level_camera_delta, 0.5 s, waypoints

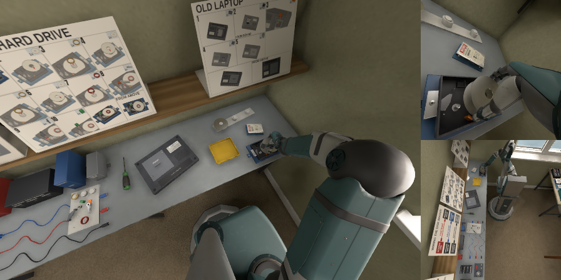R 351 741 366, 2 100 2, 32 -2 95, 91, tips 15 -6 124, 21 99 126, 4 100 125. Base. Head 68 62. Camera 801, 0 88 47, 100 0 0

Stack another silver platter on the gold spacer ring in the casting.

R499507501500500500496t500503500i500498501m500499500 B500500500 E500500
